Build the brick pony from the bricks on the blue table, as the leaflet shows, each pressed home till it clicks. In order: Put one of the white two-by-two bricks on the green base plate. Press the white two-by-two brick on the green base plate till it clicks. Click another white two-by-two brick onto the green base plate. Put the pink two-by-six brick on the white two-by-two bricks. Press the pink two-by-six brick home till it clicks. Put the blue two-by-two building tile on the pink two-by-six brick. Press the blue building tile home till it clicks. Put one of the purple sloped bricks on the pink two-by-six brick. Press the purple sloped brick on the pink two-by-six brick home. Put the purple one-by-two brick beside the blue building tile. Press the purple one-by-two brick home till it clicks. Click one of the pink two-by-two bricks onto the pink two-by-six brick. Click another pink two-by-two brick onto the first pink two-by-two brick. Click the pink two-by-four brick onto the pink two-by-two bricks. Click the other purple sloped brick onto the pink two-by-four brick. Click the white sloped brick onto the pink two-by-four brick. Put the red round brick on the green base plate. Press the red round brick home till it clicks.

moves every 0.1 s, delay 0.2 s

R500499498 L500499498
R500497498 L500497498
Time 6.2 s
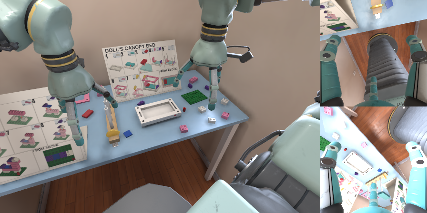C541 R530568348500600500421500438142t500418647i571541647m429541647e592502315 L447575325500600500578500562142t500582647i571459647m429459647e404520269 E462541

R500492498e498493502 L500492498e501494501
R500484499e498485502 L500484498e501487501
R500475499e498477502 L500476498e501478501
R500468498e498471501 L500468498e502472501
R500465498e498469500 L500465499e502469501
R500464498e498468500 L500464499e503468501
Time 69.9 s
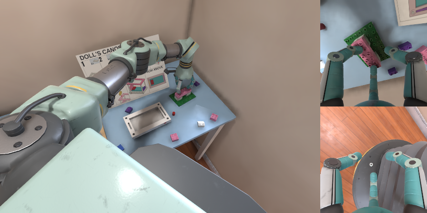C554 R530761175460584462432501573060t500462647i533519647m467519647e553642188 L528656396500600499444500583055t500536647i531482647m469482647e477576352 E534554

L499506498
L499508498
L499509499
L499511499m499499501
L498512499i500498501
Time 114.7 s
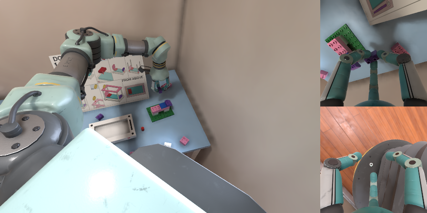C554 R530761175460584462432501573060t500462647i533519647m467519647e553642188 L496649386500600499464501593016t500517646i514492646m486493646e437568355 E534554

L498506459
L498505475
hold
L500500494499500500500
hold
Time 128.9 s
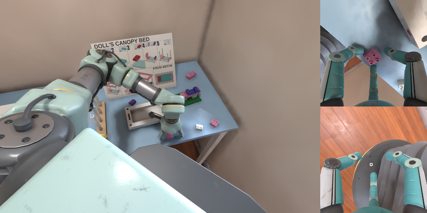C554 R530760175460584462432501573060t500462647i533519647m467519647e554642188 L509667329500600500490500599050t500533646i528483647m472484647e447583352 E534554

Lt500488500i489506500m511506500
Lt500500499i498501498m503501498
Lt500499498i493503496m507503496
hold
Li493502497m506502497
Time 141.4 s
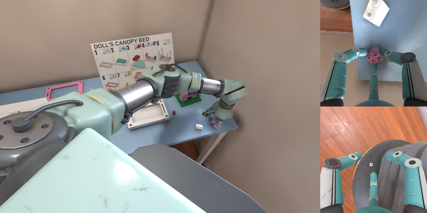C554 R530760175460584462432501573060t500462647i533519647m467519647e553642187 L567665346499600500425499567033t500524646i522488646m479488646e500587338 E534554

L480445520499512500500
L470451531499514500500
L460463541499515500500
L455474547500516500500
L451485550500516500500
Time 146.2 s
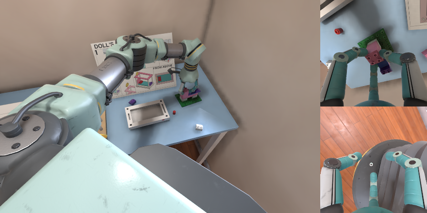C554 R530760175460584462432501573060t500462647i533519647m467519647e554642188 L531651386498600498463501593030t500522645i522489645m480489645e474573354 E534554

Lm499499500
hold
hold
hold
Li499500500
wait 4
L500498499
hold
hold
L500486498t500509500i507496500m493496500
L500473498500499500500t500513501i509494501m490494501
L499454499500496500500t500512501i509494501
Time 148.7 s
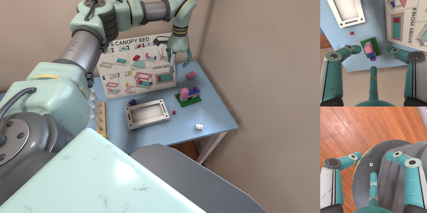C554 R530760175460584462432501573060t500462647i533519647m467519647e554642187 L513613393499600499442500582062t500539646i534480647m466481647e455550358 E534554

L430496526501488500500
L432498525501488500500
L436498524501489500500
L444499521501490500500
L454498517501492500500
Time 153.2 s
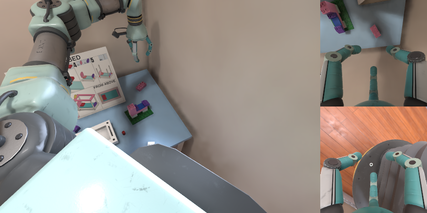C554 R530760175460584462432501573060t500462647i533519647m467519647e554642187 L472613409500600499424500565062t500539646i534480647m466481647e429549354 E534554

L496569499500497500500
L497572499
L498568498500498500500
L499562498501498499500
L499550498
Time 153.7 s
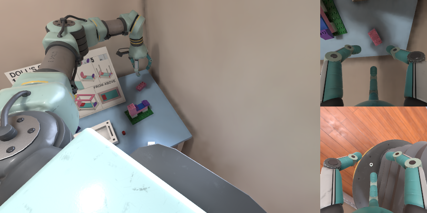C554 R530760175460584462432501573060t500462647i533519647m467519647e554642187 L471638410499600499422500562062t500539646i534480647m466481647e431561354 E534554

L500539498501498499500
L500524499501499500500
hold
hold
hold
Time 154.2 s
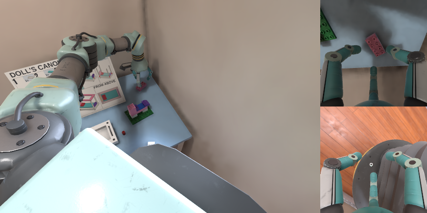C554 R530760175460584462432501573060t500462647i533519647m467519647e554642187 L471656409500600500421500561062t500539646i534480647m466481647e435572353 E534554

hold
L499506498
L499514497
L499521497
L499523498
L500521498
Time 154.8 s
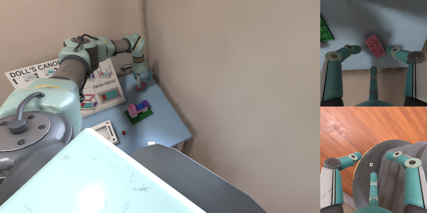C554 R530760175460584462432501573060t500462647i533519647m467519647e554642187 L471658410500600500421500561062t500539646i534480647m466481647e436574353 E534554

L500517498
L500510498
hold
hold
Lt500496500i497502500m504502500
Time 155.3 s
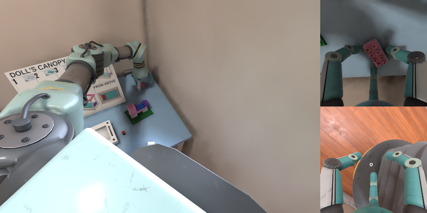C554 R530760175460584462432501573060t500462647i533519647m467519647e554642187 L470666409500600500421500561062t500539646i534480647m466481647e439579352 E534554

Lt500489500i490506500m510506500
Lt500489500i490506500m510506500
Lt500495500i496502500m503502500
Lt500497499i496503498m505503498
Lt500495498i494504497m506504497
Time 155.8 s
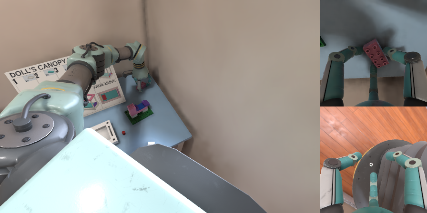C554 R530760175460584462432501573060t500462647i533519647m467519647e554642187 L470667409500600500421500561045t500531646i527484647m474485647e439579352 E534554

Li495504498
Lt500494498i496504499m504504499
Li498503500
Li499503500m501504500
hold
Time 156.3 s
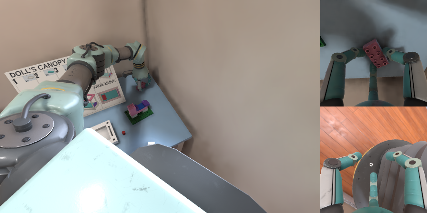C554 R530760175460584462432501573060t500462647i533519647m467519647e554642187 L470667409500600500421500561038t500530646i522486645m478486645e439579352 E534554

hold
L500486499i499504499m501505499
L500473498500501500500
L500454495500503500500
L499442489500506500500
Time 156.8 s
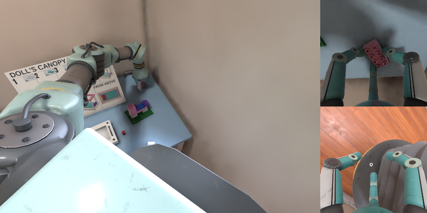C554 R530760175460584462432501573060t500462647i533519647m467519647e554642187 L470666409500600500421500561039t500530646i522486646m478486646e439579352 E534554

L497437477500508500500i500505499m501505499
L495439464500510500500
L493451449499510501500
L491463438499510501500i501504500m500505499
L491477430499510501500
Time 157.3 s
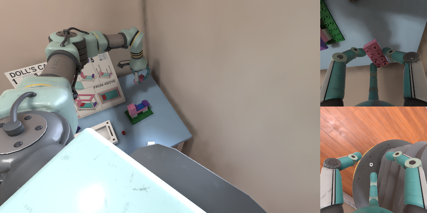C554 R530760175460584462432501573060t500462647i533519647m467519647e554642187 L470647404500600501425500566039t500530646i522487645m478487646e427567352 E534554

L490487426499510500500
L490494424499511500500
L490498425499510500500
L491501429499510500500
L492504438499509500500
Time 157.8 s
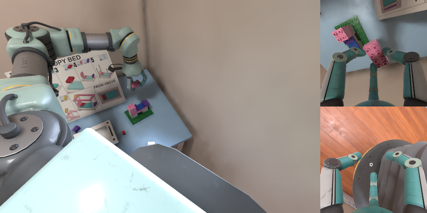C554 R530760175460584462432501573060t500462647i533519647m467519647e554642187 L466637380499600501435499576039t500530646i523487646m478487646e408561344 E534554

L495510455
L497516472
L499514487
hold
hold
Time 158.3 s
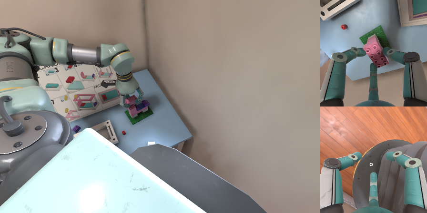C554 R531760175460584462432501573060t500462647i533519647m467519647e554642188 L464640358499600500443499582039t500530646i523487646m478487646e400561339 E534554

hold
L500499498
hold
L500499498500501500500
L501501499
L501503499
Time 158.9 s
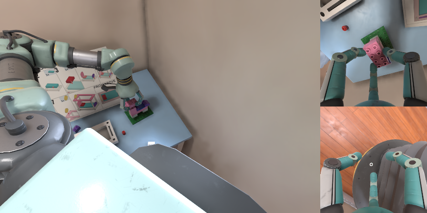C554 R531760175460584462432501573060t500462647i533519647m467519647e554642188 L463643357499600500444500583039t500530646i523487646m478487646e400562338 E534554

L501504499500501500500
L501504498
L501503498
L501503499
L500502499
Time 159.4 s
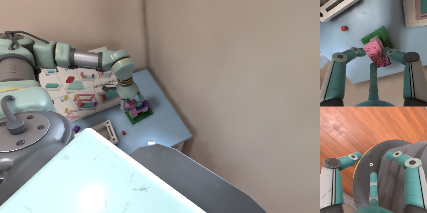C554 R531760175460584462432501573060t500462647i533519647m467519647e554642188 L463644357499600499445500583039t500530646i523487646m478487646e400562339 E534554

L500502499
hold
L500501499
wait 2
L500501499499500501500t500486495i493509496m507509496
L500502499499500502500t500477491i482516490m518515490e505499504
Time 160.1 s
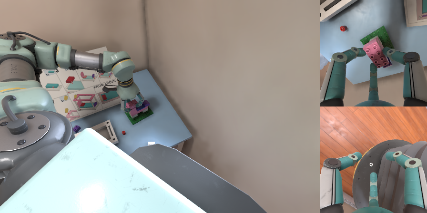C554 R531760175460584462432501573060t500462647i533519647m467519647e554642188 L464645357500600500445500583039t500530646i523487646m478487645e400563339 E534554

L500503499t500472487i476519485m524519485e505499504
L500504499
L500505498t500471486i484519487m516519488
L500506498t500473488i490519490m510519490
L500507498t500474488i492519492m508519491
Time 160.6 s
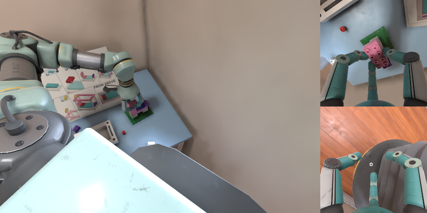C554 R530760176460584462432501573060t500462647i533519647m467519647e554642188 L464646357498600499445500583027t500529646i512488643m488488643e401563340 E534554

L500508498
L500508498i494519492m507520492
L500509498
hold
Lt500474489i483514487m517515487
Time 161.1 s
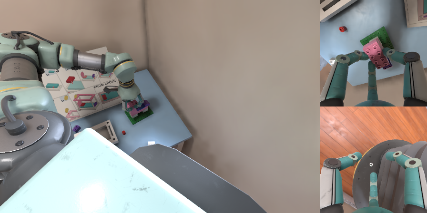C554 R531760176460584462432501573060t500462647i533519647m467519647e554642188 L464647358498600500444499583026t500529645i513488643m488488643e402563341 E534554

L499508499
hold
Li488515490m513516489
Lt500476490i490516491m511517490
hold
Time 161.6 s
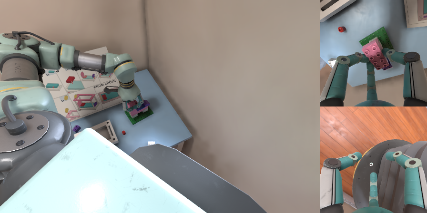C554 R531760176460584462432501573060t500462647i533519647m467519647e554642188 L464648358497600500444498583023t500528645i508487640m492487641e402563341 E534554

L500502498
L500498498t500481493i491509494m510510493
Lt500494498i498505498m503505498
L500498497t500501500i501500500m499500500
Lt500502500i502500500m498500500
Lt500503500i503499500m497499500
Lt500503500i504499500m496499500
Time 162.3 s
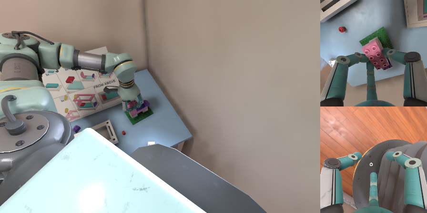C554 R531760175460584462432501573060t500462647i533519647m467519647e554642187 L464647357497600499445499583026t500530645i509486641m491486641e402563340 E534554

Lt500507501i516496504m485496504
Lt500508502i517497505m483497505
Lt500504501i515498504m485497504
Lt500499500i509499502m491499502
Lt500497500m495500501
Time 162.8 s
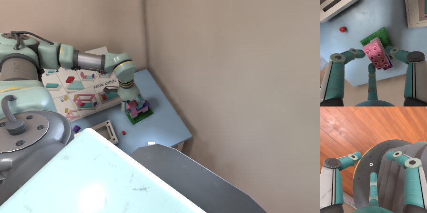C554 R531760175460584462432501573060t500462647i533519647m467519647e554642187 L464647357498600499445500583049t500539646i524483645m477483645e402563340 E534554

Lm497500501
Li502500501
hold
Lm499500500
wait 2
L500487499i498501500m502501500
L500474499t500493498i490506497m510506497
L500457499500501500500t500497500i497502500m503502500
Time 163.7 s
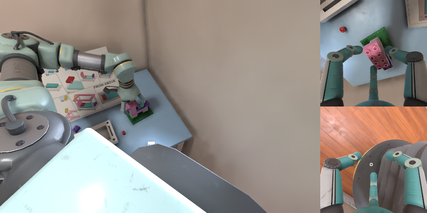C554 R531760175460584462432501573060t500462647i533519647m467519647e554642187 L464647357498600499445500583056t500536646i531482647m469482647e402563340 E534554

L500448499t500494499i492504498m508504498
L500447499500502499500t500486496i483510493m517510493
L500453498t500500501i502499501m497499501
L501468498500502500500t500505502
L500482498
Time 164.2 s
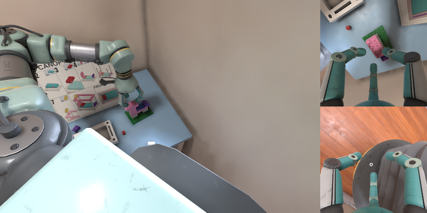C554 R531760175460584462432501573060t500462647i533519647m467519647e554642187 L463633357498600499445500584033t500527645i520488644m480488644e399558338 E534554

Lm495497501
hold
Li501499500
hold
B500500501
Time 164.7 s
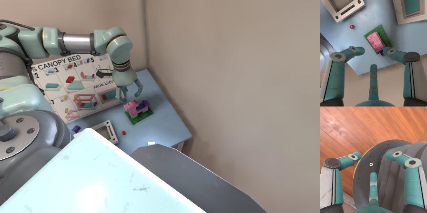C554 R531760175460584462432501573060t500462647i533519647m467519647e554642187 L463626357498600499447500585047t500532647i527484647m472485646e398556338 E534554

B498500508
B493499523
B488499539
B485498554
B482498564
B479497572
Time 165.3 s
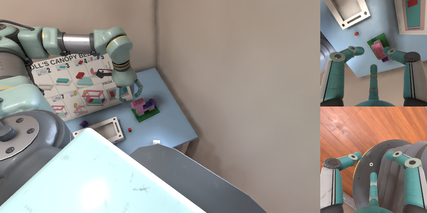C554 R530760175460583462432501573060t500462647i533519647m467519647e553641186 L463626356498600499447500585048t500532647i528484647m472484646e400556339 E534554

B478497574
B480497572
B482497565
B484497555
B488498541
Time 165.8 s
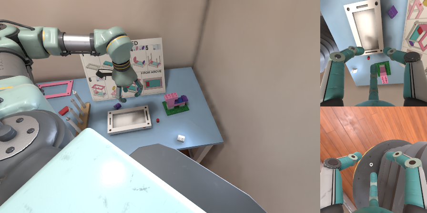C554 R531760176460584462432501573060t500462647i533519647m467519647e554642187 L464625357498600499447500585048t500532647i528484647m472484646e402556341 E534554

B493499525
hold
hold
hold
hold
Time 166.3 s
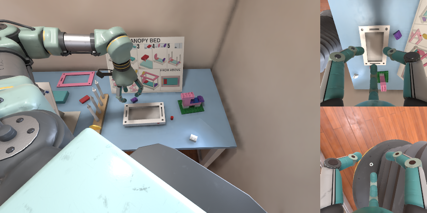C554 R531760176460584462432501573060t500462647i533519647m467519647e555642188 L464626357498600499447500585048t500532647i528484647m472484646e399556338 E534554

hold
hold
hold
hold
hold
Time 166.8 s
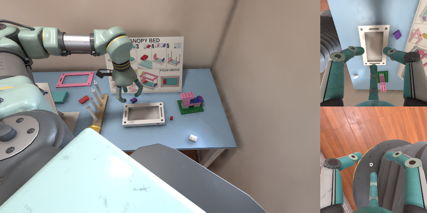C554 R531760175460584462432501573060t500462647i533519647m467519647e554642188 L463626357498600499447500585048t500532647i528484647m472484646e398556338 E534554

L498500514500501500500
L495502531500503500500
L492509550501504499500
L491519561501505499500
L491535561501505499500
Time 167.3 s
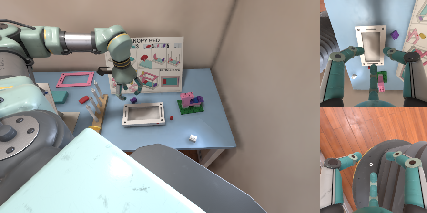C554 R531760175460584462432501573060t500462647i533519647m467519647e554642188 L463626362498600498448500586048t500532647i528484647m472484646e399556338 E534554

L492549553501505499500
L494558538501505499500
L496561524502505499500
L497554512
L499543504502503500500
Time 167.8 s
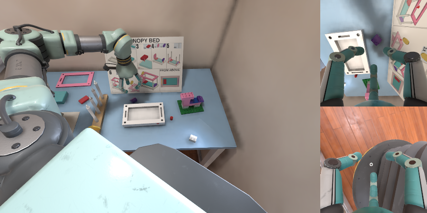C554 R531760175460584462432501573060t500462647i533519647m467519647e554642187 L460642383500600498454501589048t500532647i528484647m472484646e406561342 E534554

L499527500
hold
L500504499
hold
hold
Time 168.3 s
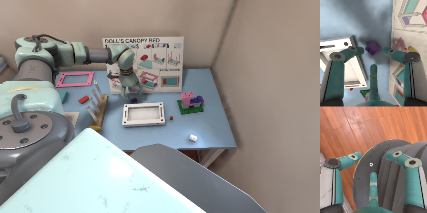C554 R530760175460584462432501573060t500462647i533519647m467519647e554642187 L459656385500600500457500590048t500532647i528484647m472484646e410568344 E534554

hold
L500506498
L500515498
L500522498
L500524498
L500521498
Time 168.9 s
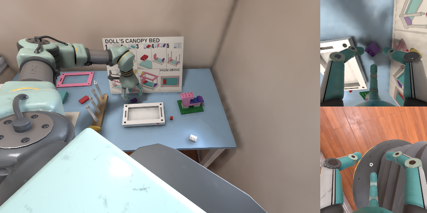C554 R531760175460584462432501573060t500462647i533519647m467519647e554642187 L459659385500600500457500590048t500532647i528484647m472484646e410569344 E534554

L500517498
hold
L501505498
hold
Lt500496500i496502500m503502500
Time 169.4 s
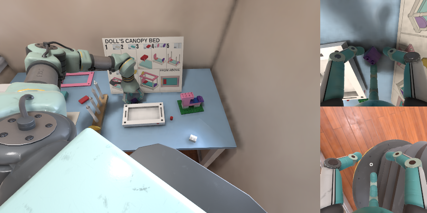C554 R531760175460584462432501573060t500462647i533519647m467519647e554642187 L459666385500600500457500590048t500532647i528484647m472484646e412573344 E534554

Lt500488500i490506500m510505500
Lt500488500i490506500m510505500
L500498499t500488500i489506500m510506500
Lt500500499i497501498m503501498
Lt500500498i493503496m506502496
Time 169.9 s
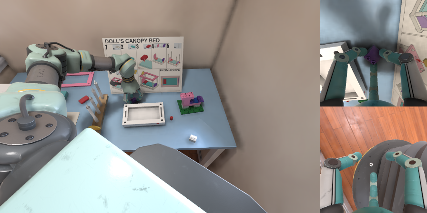C554 R531760175460584462432501573060t500462647i533519647m467519647e554642187 L459667384500600500457500590031t500521647i522488648m478488647e413574344 E534554

Lm507502496
Lt500499499i494502498m506502498
Li494501498
hold
L500498499
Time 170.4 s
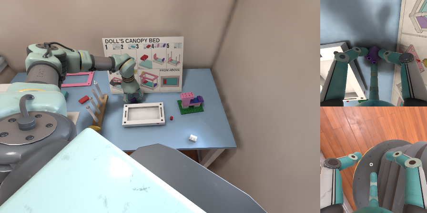C554 R531760175460584462432501573060t500462647i533519647m467519647e554642187 L459667385500600500457500590030t500521645i522490646m478489646e413574344 E534554

hold
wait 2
L500486499500501499500
L501473499500503499500e494483501
L502458499500511499500e491478500
L504450497500521500500e492474501
